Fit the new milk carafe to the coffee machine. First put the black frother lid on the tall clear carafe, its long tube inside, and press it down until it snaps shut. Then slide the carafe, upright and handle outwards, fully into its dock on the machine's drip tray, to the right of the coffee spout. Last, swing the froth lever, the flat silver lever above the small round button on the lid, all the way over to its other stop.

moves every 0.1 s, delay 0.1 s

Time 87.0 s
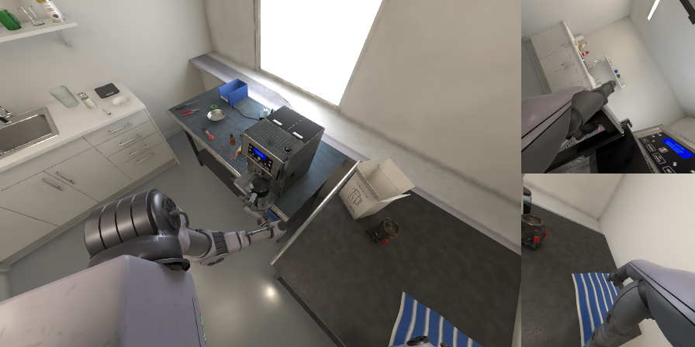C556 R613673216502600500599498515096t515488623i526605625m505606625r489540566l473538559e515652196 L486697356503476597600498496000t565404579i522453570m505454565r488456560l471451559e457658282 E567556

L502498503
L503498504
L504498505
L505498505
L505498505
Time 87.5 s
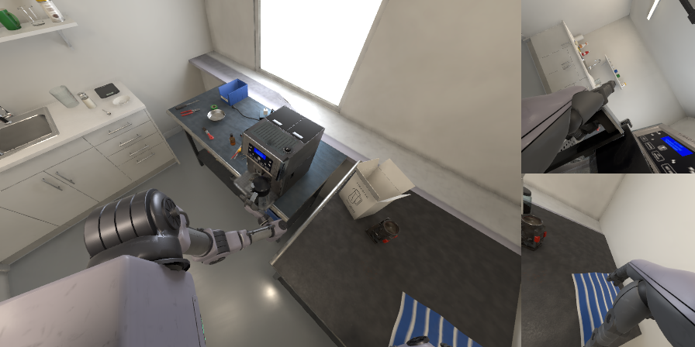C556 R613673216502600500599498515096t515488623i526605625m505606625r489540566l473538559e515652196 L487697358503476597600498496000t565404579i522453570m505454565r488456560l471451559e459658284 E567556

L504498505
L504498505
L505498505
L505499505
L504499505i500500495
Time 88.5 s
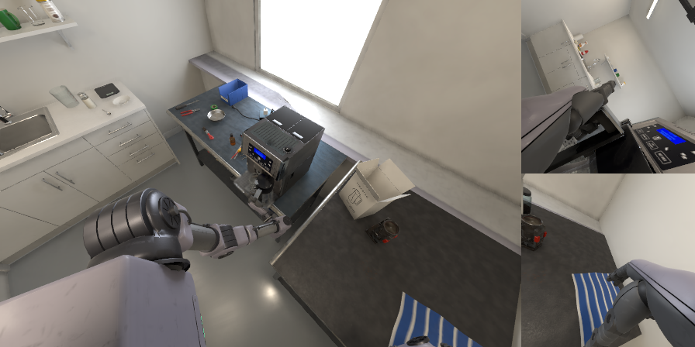C556 R613673216502600500599498515096t515488623i526605625m505606625r489540566l473538559e515652196 L492697362503476597600498496000t565404579i522454570m505454565r488457560l471451559e465656288 E567556

L503498504
L503499503
L503499503
L503498504
L504498505
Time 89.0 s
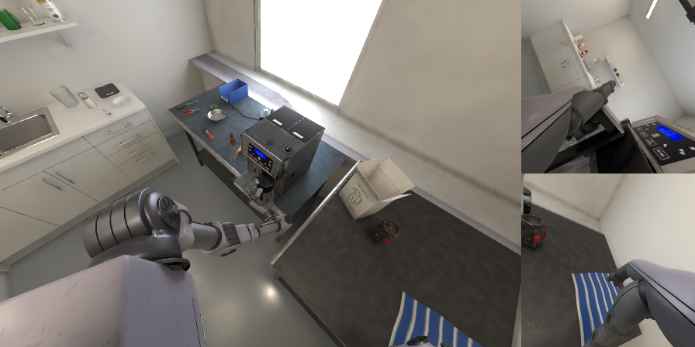C556 R613673216502600500599498515096t515488623i526605625m505606625r489540566l473538559e515652196 L493697363503476597600498496000t565404579i522454570m505454565r488457560l471451558e466656289 E567556

L504498505
L504498505
L503498503
L503498504
L501498501
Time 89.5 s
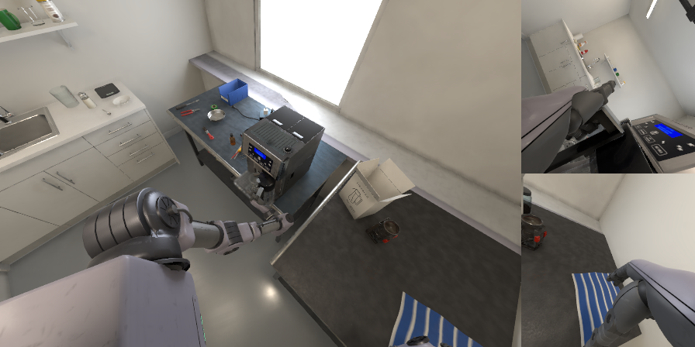C556 R613673216502600500599498515096t515488623i526605625m505606625r489540566l473538559e515652196 L494697364503476597600498496000t565404579i522454570m505454565r488457560l471451558e469655290 E567556

hold
L500498502
hold
hold
hold
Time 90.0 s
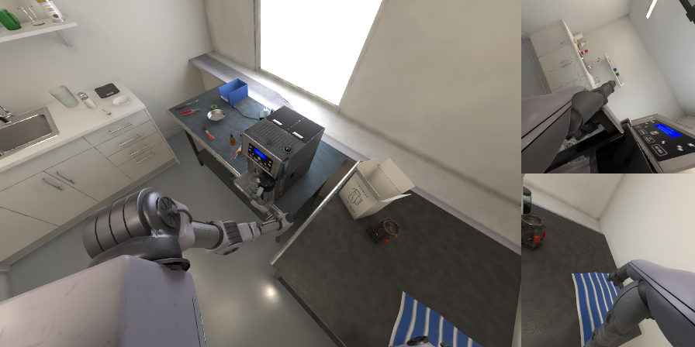C556 R613673216502600500599498515096t515488623i526605625m505606625r489540566l473538559e515652196 L494697364503476597600498496000t565404579i522454570m505454565r488457560l471451558e468655290 E567556

hold
L501499501500500500500i500500499m500499499r500499500l500501501
Li500497509m500495511r500497515l500500509
Li500489519m500487528r500491526l500496519
Li501485518m500483530r499484530l499494519
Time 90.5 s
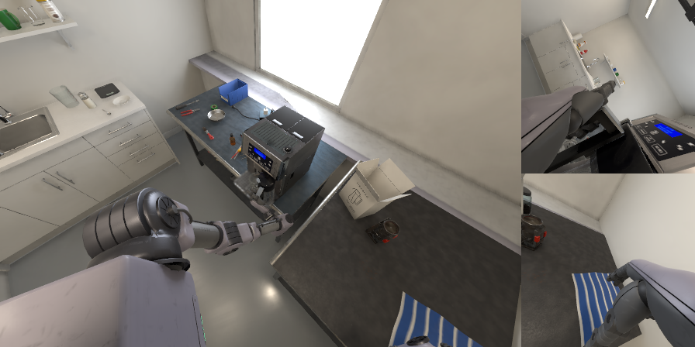C556 R613673216502600500599498515096t515488623i526605625m505606625r489540566l473538559e515652196 L494697364504476597600499496000t565404579i522451579m505451578r488455574l471452568e468655289 E567556

Li501488514m500485521l499492514
Lt500501501i501490509m500490509r499491509l499493508
Li500496504r500496503l500497503
Lr500498501l500501500
Ll500502498
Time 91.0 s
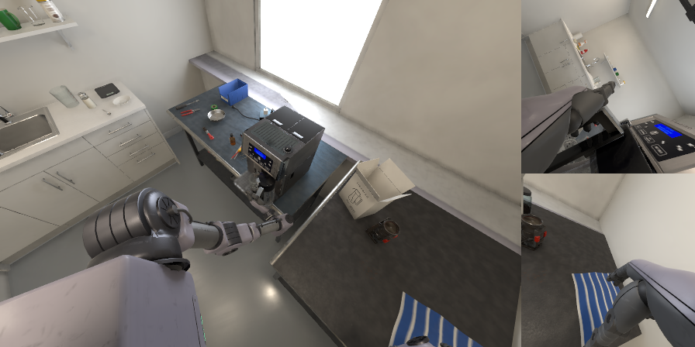C556 R613673216502600500599498515096t515488623i526605625m505606625r489540566l473538559e515652196 L494697364504476597600498495000t564404580i523436595m505435600r487440594l469443583e468655289 E567556

hold
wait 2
L501499502
hold
L500499501t501501500
hold
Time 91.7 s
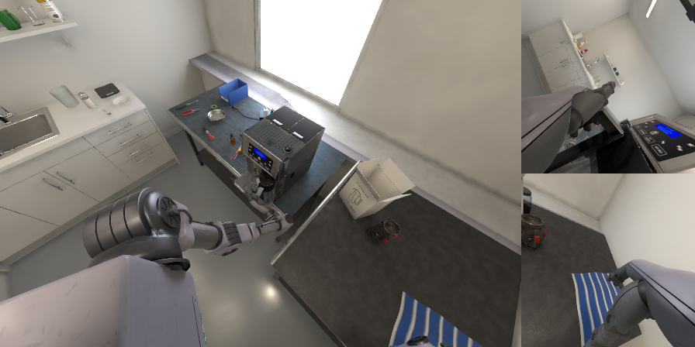C556 R613673216502600500599498515096t515488623i526605625m505606625r489540566l473538559e515652196 L494697364504476597600498495000t564404580i523436594m505435600r487439594l470445581e467656289 E567556

hold
L500500500t501500500
hold
L500500500
L499500500
L498500499
L496500499
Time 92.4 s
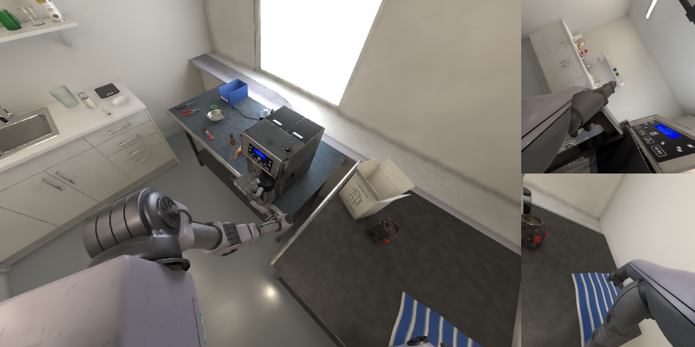C556 R613673216502600500599498515096t515488623i526605625m505606625r489540566l473538559e515652196 L493697364504476597600498496000t565405580i523436594m505435600r487439594l470445581e467656289 E567556

L495501498t499500500
L493501496
L491500492
L487500486
L485500480
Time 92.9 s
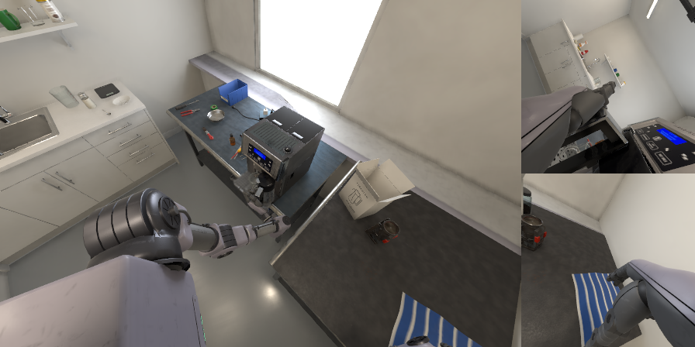C556 R613673217502600500599498515096t515488623i526605625m505606625r489540566l473538559e515652196 L490697362503476597600498496000t564405580i523436594m505435600r487439594l470445581e463657287 E567556

L482499472
L479497466
L479495467
L483496472
L489497481
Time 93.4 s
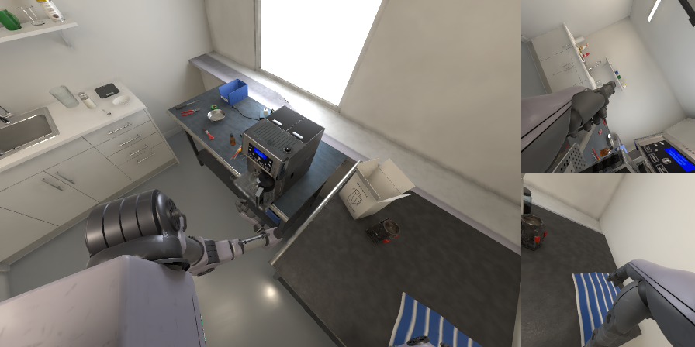C556 R613673216502600500599498515096t515488623i526605625m505606625r489540566l473538559e515652196 L481696347503476597600498496000t564405580i523436594m505435600r487439594l470445581e448659274 E567556

hold
hold
hold
hold
L500500499
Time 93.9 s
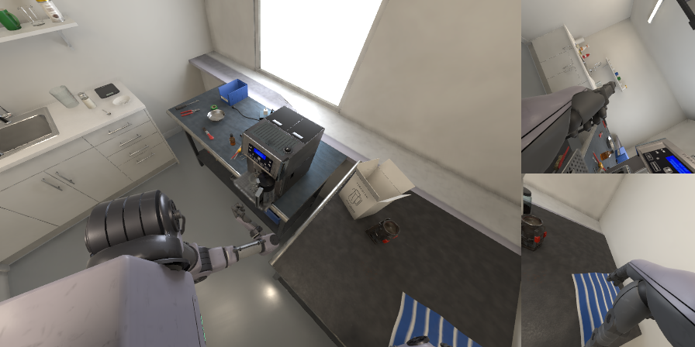C556 R613673216502600500599498515096t515488623i526605625m505606625r489540566l473538559e515652196 L478695342504476597600498496000t564405580i523436594m505435600r487439594l470445581e445659269 E567556

L500501499
hold
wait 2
Rt507504501i500504498m500501500
Rt535524501i502515493m500509499r500499508l500500502
Rt557555488i503525486m500522495r500509535l500500516
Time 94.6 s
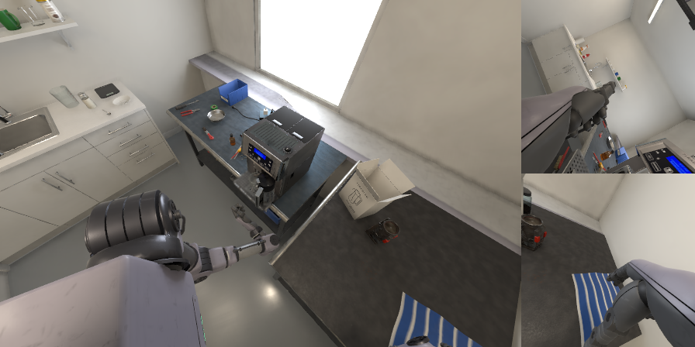C556 R613673216502600500599498515096t527494625i526608624m505609625r489540568l473538560e515652196 L478695342503476597600498496000t564405580i523436594m505435600r487439594l470445581e445659269 E567556

Rt551581468i504531479m500539483r496552553l495526541
Rt514588453i503526479m500535479r492594530l486570534
Rt486564463i502515485m500522483r492593496l483583506
Ri501504495m500509491r496546485l489552491
Rt486511496i500498502m500501499r499511492
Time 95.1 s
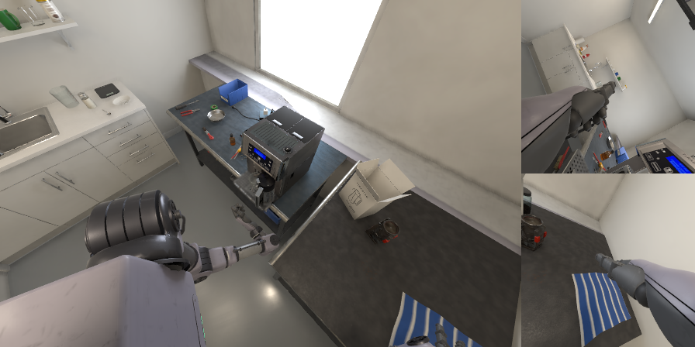C556 R613673216502600500599498515032t564599577i530639602m505652603r481637605l457615592e515652196 L478695342503476597600498496000t564405580i523436594m505435600r487439594l470445581e445659269 E567556

Rt494495505i497476518m500479515r501493505l500500499
Rt492480511i494443525m500425519r505453514l504481509
Rt483465511i492422518m500399484r508413491l513441505
Rt472456503i494436504m500420455r507417456l515428478
Rt470461495m500465454r503454450l510447459
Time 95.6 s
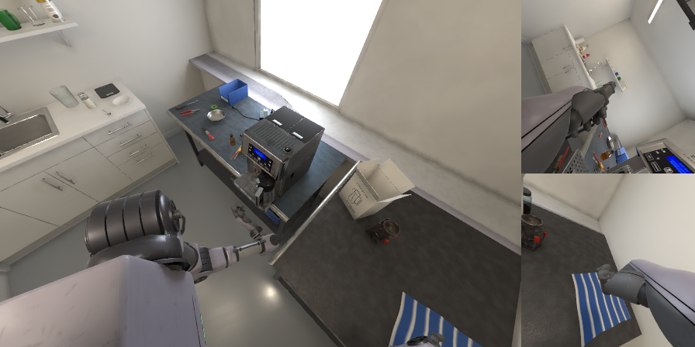C556 R613673216502600500599498515000t542569588i522560628m505550596r488550599l469558597e515652196 L478695342503476597600498496000t564405580i523436594m505435600r487439594l470445581e445659269 E567556

Rt480476496l504480464
Rt491490495i500498500m500499494
Ri500502501r500500495l500499495
Rt498498498i500499500 Lt500499500i500497504m500499501
Lt498497498i501484517m500489512r500496505l500499501
